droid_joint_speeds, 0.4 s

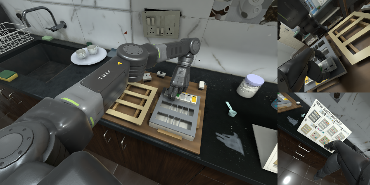R joints -32 69 69 120 91 -90 -1, 308 -465 225, 0 0 -100, 97 24 0, 96, tips 15 -12 123, 21 106 124, 4 106 125, -13 107 122, -28 104 102. L joints 88 16 -98 35 117 -112 -143, 523 203 67, -1 0 -100, 96 28 -1, 42, tips 15 -17 124, 24 -74 125, 6 -74 125, -10 -43 56, -22 -42 51. Torso joints 307. Base. Head 38 44. Camera 70 48 540, 54 44 -72, 61 -79 -2

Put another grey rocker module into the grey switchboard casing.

[0.00, 0.00, 0.00, 0.00, 0.00, 0.00, 0.00, 0.00, 0.000, 0.000, 0.000, 0.000, 0.000, 0.000, 0.000, 0.000, 0.000, 0.000, 0.000, 0.000, 0.000, 0.000, 0.000, 0.00, 0.00, 0.00, 0.01, 0.00, 0.00, 0.01, 0.50, -0.006, 0.064, 0.011, 0.003, -0.034, 0.006, 0.000, -0.034, 0.009, 0.000, 0.000, 0.000, 0.000, 0.000, 0.000, 0.000, 0.000, 0.000, 0.000, 0.00, 0.00]
